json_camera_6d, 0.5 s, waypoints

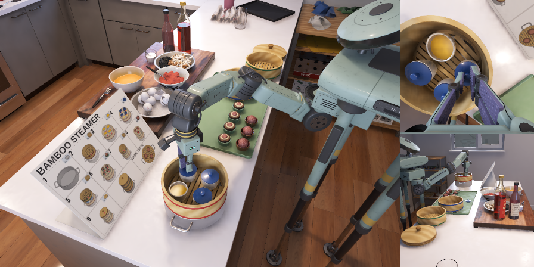R -41 102 866, -1 73 69, -43 -62 66, 12. Base. Camera 809, 0 -73 -68
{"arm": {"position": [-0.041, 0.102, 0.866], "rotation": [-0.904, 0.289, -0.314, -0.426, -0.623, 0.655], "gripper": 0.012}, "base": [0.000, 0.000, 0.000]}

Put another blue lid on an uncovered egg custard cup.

{"arm": {"position": [-0.040, 0.103, 0.868], "rotation": [-0.904, 0.290, -0.312, -0.426, -0.624, 0.655], "gripper": 0.024}, "base": [0.000, 0.000, 0.000]}
